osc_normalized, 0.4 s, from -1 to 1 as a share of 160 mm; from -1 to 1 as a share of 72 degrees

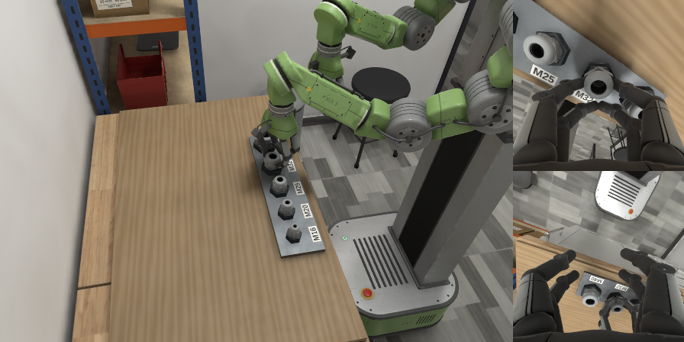R 349 -101 133, 0 0 -100, -39 92 0, 65, tips 18 -40 147, 18 40 147, -18 40 147, -18 -40 147. L 496 17 60, 0 0 -100, 52 -85 0, 35, tips 18 25 146, 18 -26 146, -18 -6 141, -18 7 141. Base. Camera 709 789 832, -14 -68 -72, -98 19 1

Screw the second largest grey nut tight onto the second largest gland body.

[0.000, 0.000, 0.000, 0.000, 0.000, 0.000, -0.02, 0.000, 0.000, 0.000, 0.000, 0.000, 0.000, 0.000, 0.000, 0.000, 0.000, 0.000, 0.000, 0.002, -0.004, 0.018, 0.001, -0.001, 0.015, 0.40, 0.001, 0.117, 0.038, 0.000, -0.170, 0.052, 0.000, -0.034, 0.011, 0.000, 0.030, 0.013, 0.000, 0.000, 0.000]
